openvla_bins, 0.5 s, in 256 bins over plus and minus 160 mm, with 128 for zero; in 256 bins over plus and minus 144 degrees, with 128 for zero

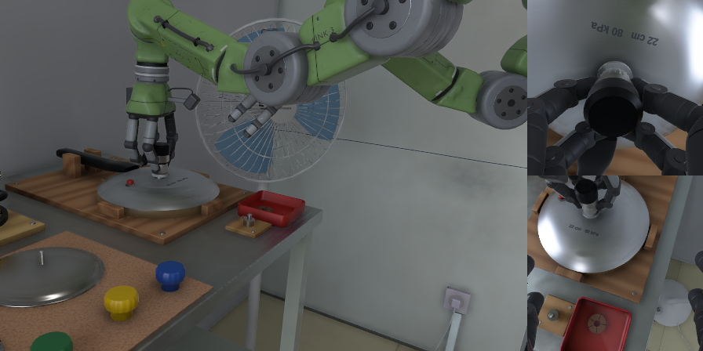R -25 -110 872, -69 65 30, 14 -29 95, 126, tips 18 -74 146, 18 74 146, -18 74 146, -18 -74 146. L -210 -25 882, -8 95 30, -28 26 -92, 19, tips 18 17 146, 18 -19 146, -18 -5 142, -18 6 142. Base. Camera 321, 8 -95 -30

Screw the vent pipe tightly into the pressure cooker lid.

128 128 128 128 128 128 255 128 128 128 128 128 128 128 128 128 128 128 128 139 126 136 124 178 144 10 128 131 130 128 122 131 128 123 131 128 133 131 128 128 128
